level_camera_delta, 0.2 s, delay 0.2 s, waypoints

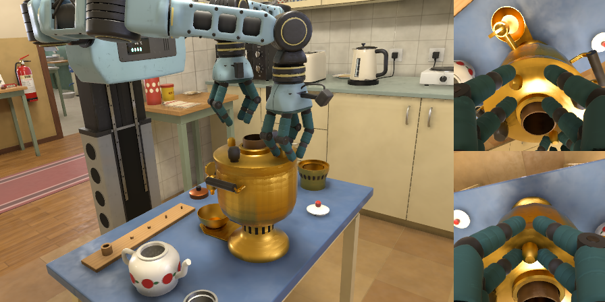R 108 227 641, 0 100 0, -77 -1 -64, 6, tips 19 -11 131, 19 11 131, -19 15 130, -19 -14 130. L 7 183 764, 0 100 0, 94 0 34, 26, tips 19 21 131, 19 -21 131, -19 -21 131, -19 21 131. Base. Camera 476, -2 33 95, 100 6 0

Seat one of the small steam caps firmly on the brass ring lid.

R502498502500500500501t500500500i500500500m500496499r500504498 L500500501500500501501t500500500i500500500m500500500r500500500 B500500500
